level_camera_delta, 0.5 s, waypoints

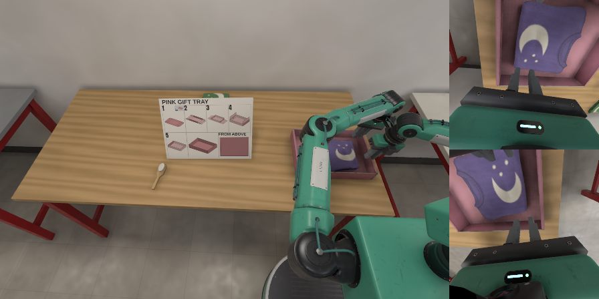R 592 863 562, -19 98 3, 98 19 -5, 19. L 581 872 686, -21 98 0, -98 -21 5, 19. Base. Camera 1777, -3 81 58, 100 4 0

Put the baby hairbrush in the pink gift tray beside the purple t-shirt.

R576428418497500478500 L414432485499500477500 B500500500
